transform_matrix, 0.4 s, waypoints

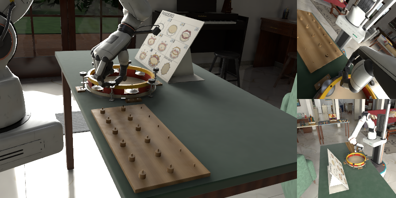R 497 166 56, 0 0 -100, -100 -9 0, 10, tips 25 45 155, 25 87 157, 9 64 89, -14 61 80, -31 60 72. Base. Camera -70 -664 426, 62 69 -38, 76 -65 6
matrix: 0.095 -0.995 -0.004 0.497 -0.995 -0.095 0.004 0.166 -0.005 0.004 -1.000 0.056; gripper: 0.010; thumb: 0.025 0.045 0.155; index: 0.025 0.087 0.157; middle: 0.009 0.064 0.089; ring: -0.014 0.061 0.080; little: -0.031 0.060 0.072
base: 0.000 0.000 0.000

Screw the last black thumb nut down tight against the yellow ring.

matrix: 0.723 -0.691 -0.004 0.495 -0.691 -0.723 -0.006 0.165 0.001 0.007 -1.000 0.056; gripper: 0.015; thumb: 0.025 0.041 0.155; index: 0.026 0.092 0.157; middle: 0.009 0.063 0.090; ring: -0.014 0.062 0.079
